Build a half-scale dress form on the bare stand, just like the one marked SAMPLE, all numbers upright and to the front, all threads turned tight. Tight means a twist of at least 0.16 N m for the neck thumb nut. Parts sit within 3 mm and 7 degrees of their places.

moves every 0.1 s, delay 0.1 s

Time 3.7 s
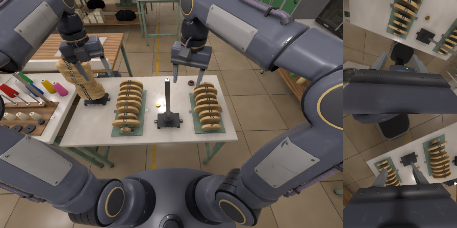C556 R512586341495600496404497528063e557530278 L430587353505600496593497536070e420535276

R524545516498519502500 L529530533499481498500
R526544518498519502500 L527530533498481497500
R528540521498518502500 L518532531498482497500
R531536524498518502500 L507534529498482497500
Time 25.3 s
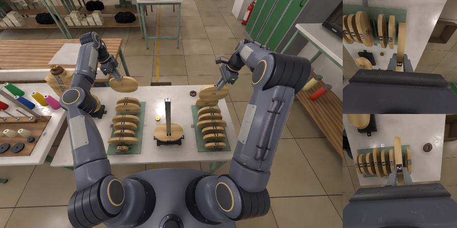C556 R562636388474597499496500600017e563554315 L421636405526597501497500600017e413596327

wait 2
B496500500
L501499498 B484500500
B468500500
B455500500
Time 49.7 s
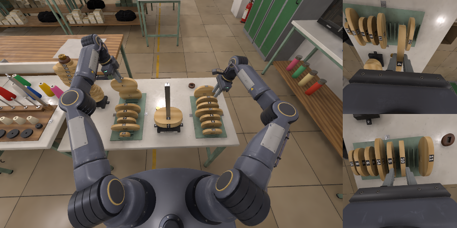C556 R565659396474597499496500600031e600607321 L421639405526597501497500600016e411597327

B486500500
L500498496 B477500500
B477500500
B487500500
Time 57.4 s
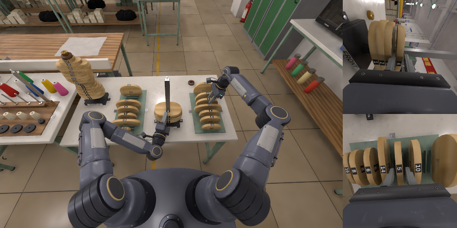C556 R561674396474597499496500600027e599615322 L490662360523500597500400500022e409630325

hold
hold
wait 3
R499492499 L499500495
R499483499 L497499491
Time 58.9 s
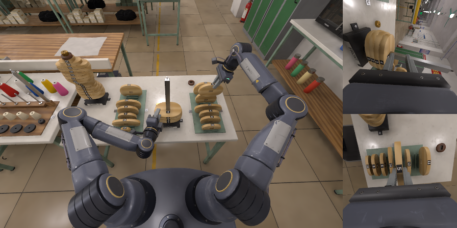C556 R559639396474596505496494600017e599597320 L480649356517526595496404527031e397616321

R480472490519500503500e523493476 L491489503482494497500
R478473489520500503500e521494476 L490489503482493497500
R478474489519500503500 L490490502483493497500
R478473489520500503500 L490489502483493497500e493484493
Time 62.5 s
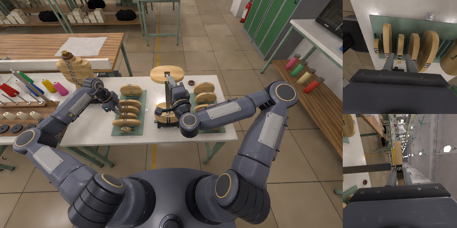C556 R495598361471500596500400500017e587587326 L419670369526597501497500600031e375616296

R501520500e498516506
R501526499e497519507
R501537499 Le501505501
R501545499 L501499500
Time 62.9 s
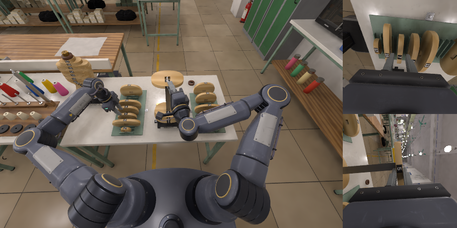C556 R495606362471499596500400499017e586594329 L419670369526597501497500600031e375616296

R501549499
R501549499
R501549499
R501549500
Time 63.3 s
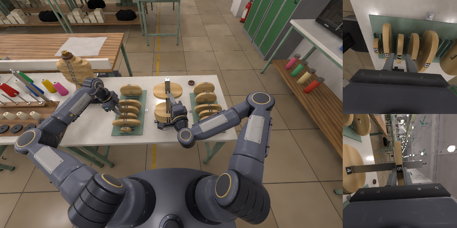C556 R495626361470499596500400499017e584607332 L419670369525597501497500600031e375617296

R500548499
R500548499
R501543499
R501536499
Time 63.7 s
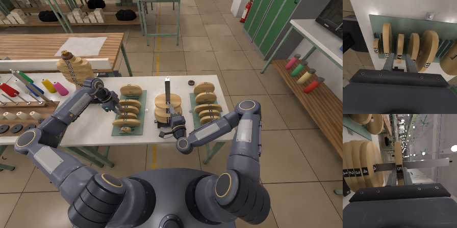C556 R495646361471499596500400499017e581621333 L419670369525597501497500600031e375617296

R501523500
R501513499500500500510
R501505499500500500506
hold
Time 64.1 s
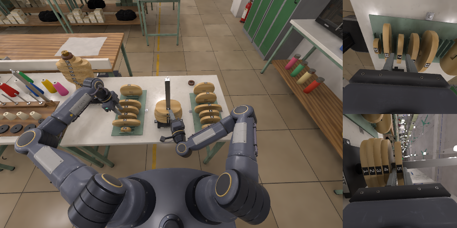C556 R495658361471499596500400499017e579628332 L419670369526597501497500600031e375617296

hold
hold
hold
hold
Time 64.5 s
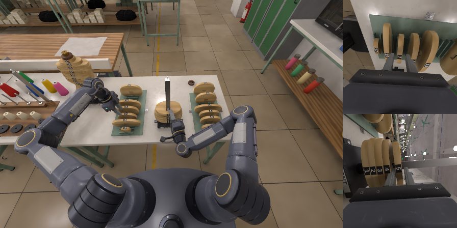C556 R495658362470500596500400499022e579628332 L419670369526597501497500600031e375617296

hold
R502500495
R504498491499500500500
R509492486497500500500
R514484484495500500509
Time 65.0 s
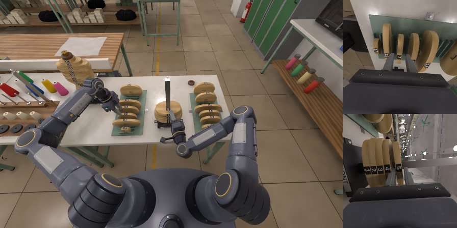C556 R496658360471500596500400500023e580628332 L419670369526597501497500600031e375617296

R520473490491501500500
R524466495487503500500e531465489
R523473496483504500500e528466487
R520483496482505499500e522472489
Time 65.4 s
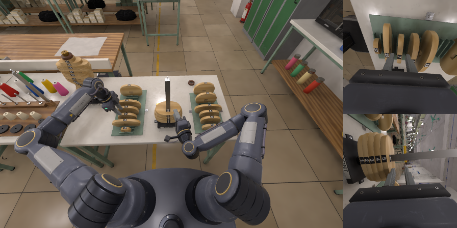C556 R503649356472514595499401514032e589618329 L419670369526597501497500600031e375617296

R520486495481506499500
R520487495481507499500
R519487494481507499500
R518488494481506499500 L500499499
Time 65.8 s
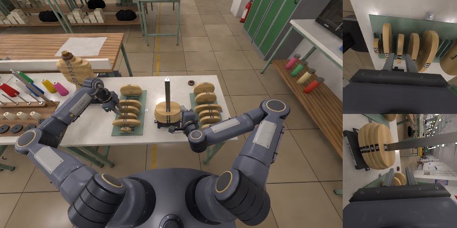C556 R512642355480539590501408540032e597606324 L419670369526597501497500600031e375617296

R519487494481506499500
R520488494481506498500e514479482
R523492496480505499500
R526498500480504500500
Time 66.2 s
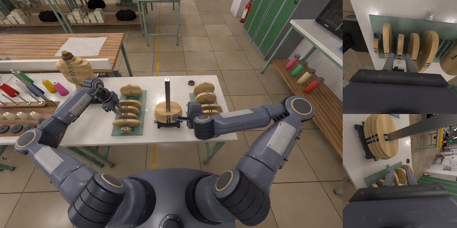C556 R519637353489562577503422563032e603595317 L419670369526597501497500600031e375617296

R532508509481501502500e528508470
R537519517481497503500e530522468
R542526521481496504500e528528469
R542525522481495504500e519524477
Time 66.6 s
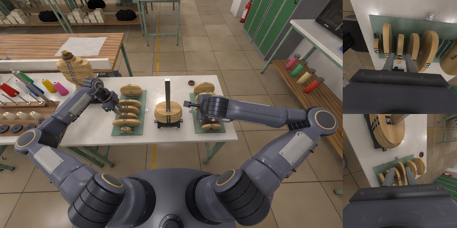C556 R532640356489582556505444582032e615597305 L419670369526597501497500600031e375617296

R542526522481495504500e511522486
R542526522481495504500e505522495
R542525522482495504500e499519503
R542525521482495503500e495518511
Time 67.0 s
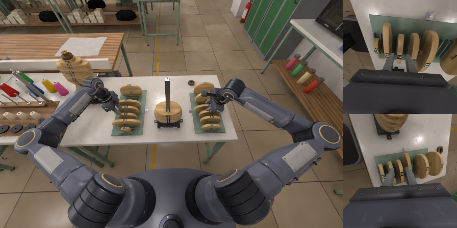C556 R549651366480593531502469595032e620607298 L419670369525597501497500600031e375617296

R535526517483496503500e491514516
R526527512485497502500e489514517
R516524507489499501500e491512513
R507519502493499500500
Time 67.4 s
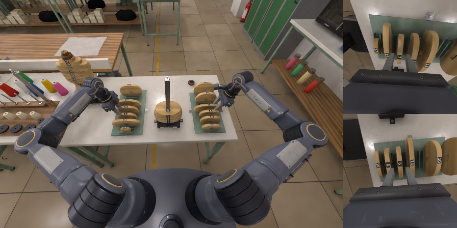C556 R564662374474596505497494600032e617613302 L419669369525597501497500600031e375616296

R501511499497500499500
hold
hold
hold
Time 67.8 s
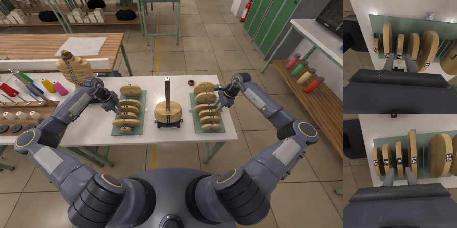C556 R566667374474597499497501600032e616615305 L419669369525597501497500600031e375616296

hold
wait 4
R496505499
R493511499
R491518499500499500500
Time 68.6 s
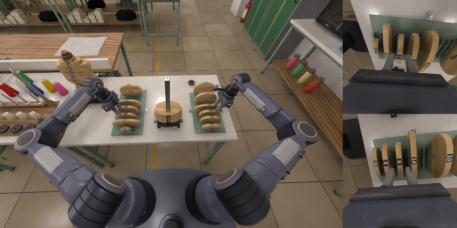C556 R565669374474597499497500600032e616615305 L419669369525597501497500600031e375616296

R491520499
R493518499
R496512499
R498506499501500500500
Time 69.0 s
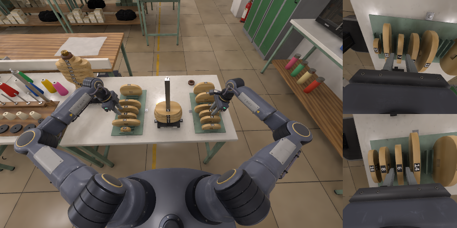C556 R562676374474597498496501600032e614619306 L419669369525597501497500600031e375616296

hold
hold
R500499499500500500469
hold
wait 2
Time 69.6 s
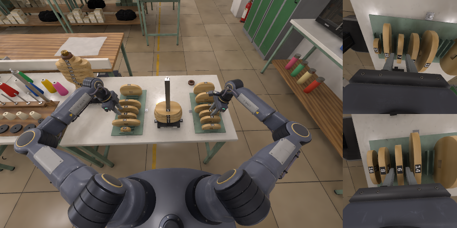C556 R561677374474597499496500600032e614620306 L419669369525597501497500600031e375616296

hold
hold
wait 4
R500493500
R500484500
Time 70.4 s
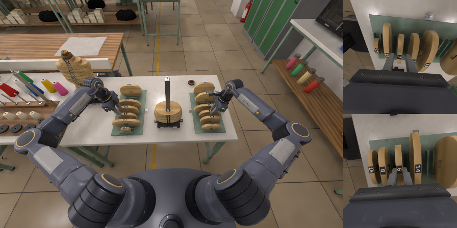C556 R561677374474597499496500600017e614620306 L419669369525597501497500600031e375616296

R500470499e500489501
R500458499
R500449499
R499445499
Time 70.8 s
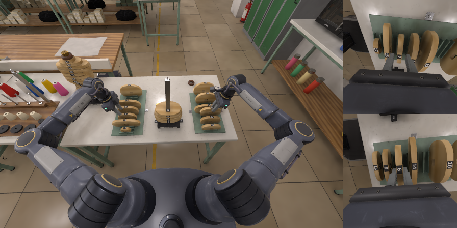C556 R562667374474597499496500600017e615616306 L419670369525597501497500600031e375617296

R497448499502500501500
R493454499506500501500e500480498
R487463498511500501500e503487494
R481472497516500501500e507493489
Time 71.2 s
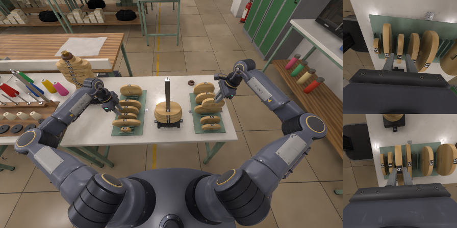C556 R560646374474596503496496600017e614604306 L419670369525597501497500600031e375617296

R478476497519501502500
R477477497519501502500
R477477497519500502500
R476477497519500502500
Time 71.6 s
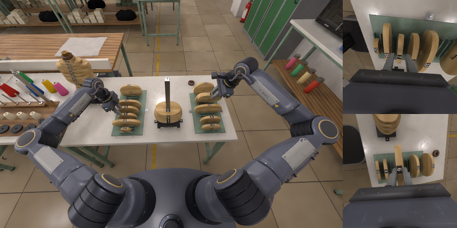C556 R552635374472592527497471596017e618601301 L419670369525597501497500600031e375617296

R477477497520500502500
R476476497520500501500e503498495
R476476497520500501500
R476476497519500502500
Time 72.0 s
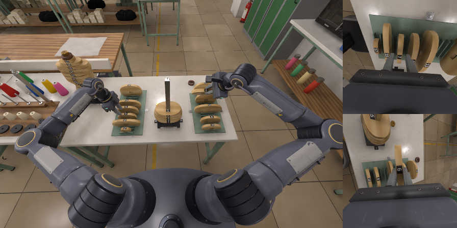C556 R542626373471580552498445584017e619599297 L419670369525597501497500600031e375617296

R477475496520500502500
R478473495520500502500
R478469493520500501500e495495506
R479465492519500501500e493493508
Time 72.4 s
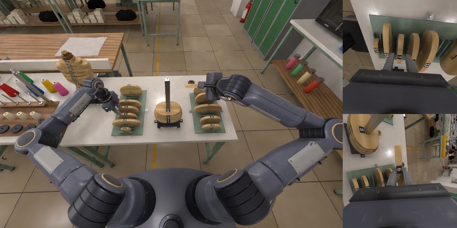C556 R532615372469562572500424565017e619596297 L419670369525597501497500600031e375617296

R480462491519501500500e492488509
R480461491520501500500e489487511
R475466490520500499500e485489518
R470475491520500499500e479492526
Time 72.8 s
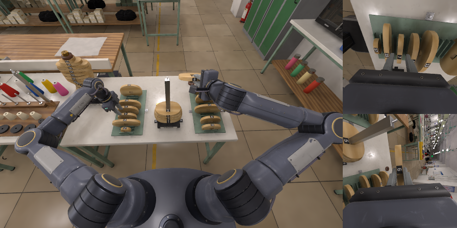C556 R523600369470539587501409541017e616592301 L419670369525597501497500600031e375617296

R461489491520500500500e466496538
R454500491519500500500e455501547
R454504491517500500500
R460504492514500500500
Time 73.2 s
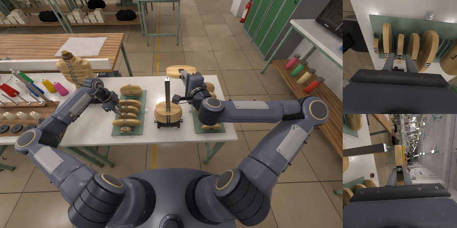C556 R507595365470514594500401514017e603590316 L419670369525597501497500600031e375617296

R474503494509500500500
R486502496
R495500497501500500500
hold
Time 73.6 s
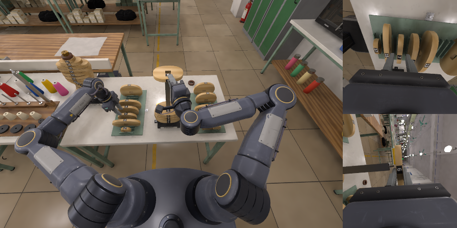C556 R495596363470500595500400500017e588590327 L419670369525597501497500600031e375617296

hold
hold
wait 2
R502500500
hold
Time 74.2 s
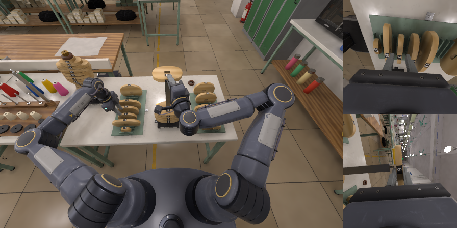C556 R495596363470500595500400500017e587590327 L419670369526597501497500600031e375617296

hold
hold
R500503498 L502501499
R499507498 L503502499
R499512498 L504505499
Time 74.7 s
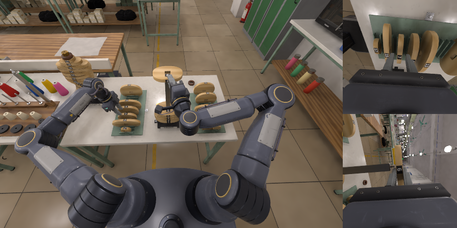C556 R495597363470500596500400500017e588591327 L419670369525597501497500600031e375617296

R500516498 L505506500
R501524498e498521506 L506507500
R501533499e497526507 L505507499
R501543499500500500500e497530507 L504507499
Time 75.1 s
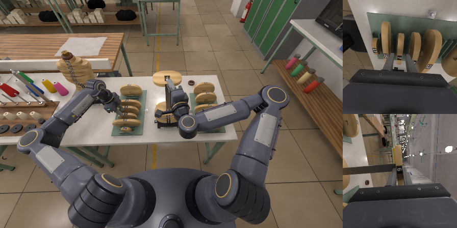C556 R495604363470500596500400500017e586596329 L421673370526597501497500600031e375618297

R501549498e496533506 L503506499
R501553499e496536505 L503506499
R500553499e495537503 L503505499e501503501
R500551499 L502505499e501503501
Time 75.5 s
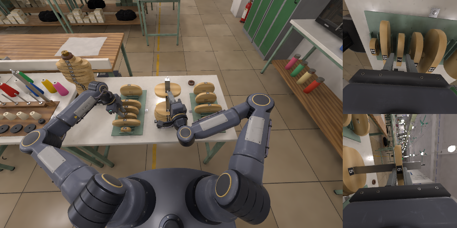C556 R495624363471500596500400500017e584609332 L422676369525597501497500600031e376620297

R501552499 L502506499
R501548499 L502506500
R501538499 L502504500
R501526499 L502504499
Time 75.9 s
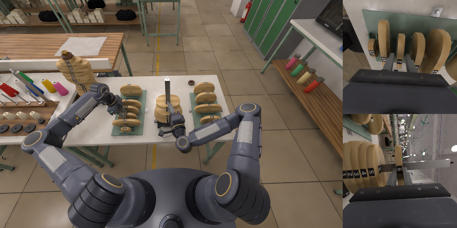C556 R494646363470500596500400500017e582623332 L423678369526597501497500600031e376621297

R501514499
R501506499 L501501499
hold
hold
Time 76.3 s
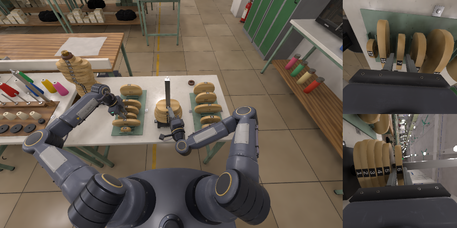C556 R495654362470500596500400500017e581628331 L423680369526597501497500600031e376622297

R500499499500500500510 L501499499500500499469
R500499499500500500506
hold
hold
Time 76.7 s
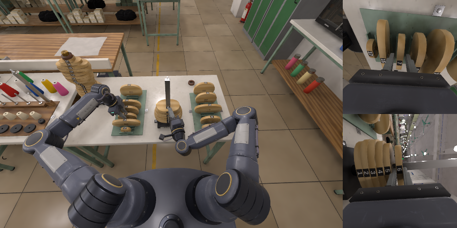C556 R495654362470500596500400500017e581628331 L423680369526596501497500600028e376622297

R501499499
hold
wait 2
R502499495 L500493499
R504498490 L500484499
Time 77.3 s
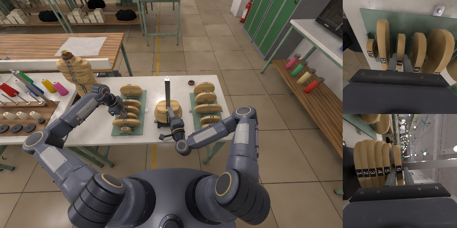C556 R495653362470500596500400500022e581628331 L423680369526596501497500600016e376622297

R509492486498500500500 L501470499
R514485485495500500508 L501458499
R519475490491501501500 L501449499e501477504
R522467494487501501500 L502446499
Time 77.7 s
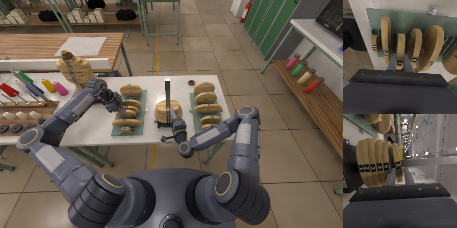C556 R498652358471505595499400505025e584626330 L423669369526596501496500600016e376615297

R521476495483502501500 L504447501503500501500
R519485493482503501500 L508449503506500501500
R518491492482504501500 L515454505511500501500
R517493492481504501500e517479487 L521458508515500500500e501485498
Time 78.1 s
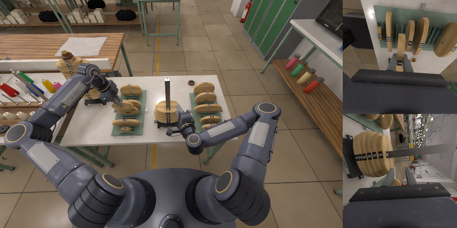C556 R506642356473526593501404527031e595613326 L425647370525597505496496600016e376604298

R517493492481505501500e517479486 L525460510518501501500e501488499
R517493491481504501500e515478484 L526461511519501501500
R517492490480504500500e516479483 L527460511520501501500
R518493491480504500500 L526460510520500501500
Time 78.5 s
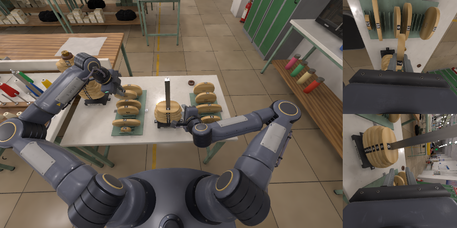C556 R513639353478550584505415552031e602604320 L434631375524593528498472596016e376598297

R520497493481503501500 L526460510519500501500
R525501497481502501500 L527458510519501501500
R532511503481500501500e529508466 L527459510519501501500e507487505
R540519509480498501500e532518461 L527458510520501501500
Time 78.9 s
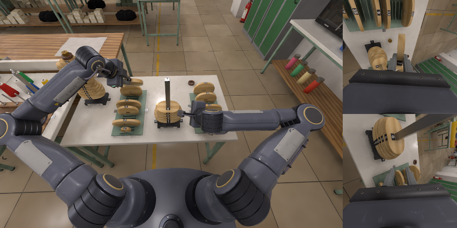C556 R522637350481571568508432573031e611598310 L445614379523582552499447585016e378590297

R544524512481496501500e527522463 L526460509519500501500
R546525513481495501500e521519468 L527462506520500501500
R547526514481495501500e512515478 L528472500520500500500
R546526514481496501500e507513487 L530485492520500500500
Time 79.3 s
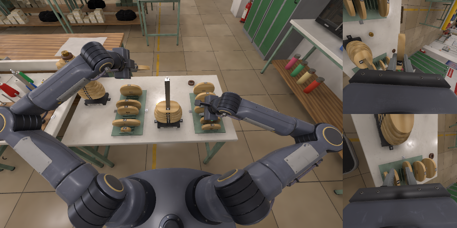C556 R539647355477587544505455589031e622606295 L456597383521565573500425566016e382584300

R546525514481496500500e502513497 L530495485520500500500
R544524513481495500500e499512505 L532500480519501500500
R538527510482496500500 L532504478519501500500
R529528507485497500500 L531504478519500500500e514507520
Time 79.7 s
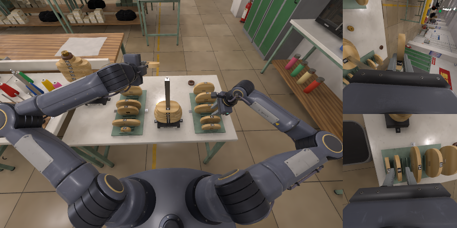C556 R558657362474595517499482598031e623611292 L469593379522542588501409543016e384583301

R516524503490498499500 L532503477519500499500e520509526
R506518500494500499500 L532502477519500499500e525509530
R501509499497500499500 L529502479518500499500e529508530
L524501482515500500500e529508526
